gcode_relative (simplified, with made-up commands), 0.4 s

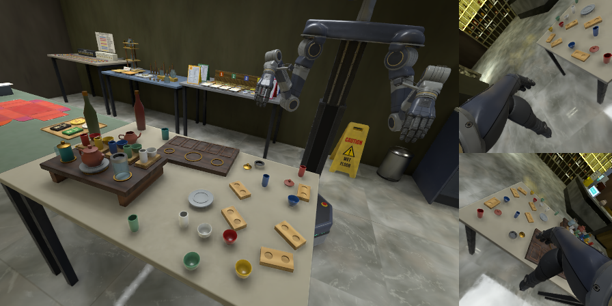R 347 -344 279, 2 1 -100, 100 7 2, 96, tips 15 -12 123, 21 106 124, 4 106 125, -13 107 122, -28 104 102. L 439 241 289, 0 0 -100, -98 20 0, 96, tips 15 12 123, 21 -106 124, 4 -106 125, -13 -107 122, -28 -104 102. Base. Camera 1405 -113 560, -81 -31 -49, -40 91 9

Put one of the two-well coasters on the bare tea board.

T1 G91 G1 X61.2 Y58.5 Z11.1 A0.2 B0.5 C4.4 S96.0
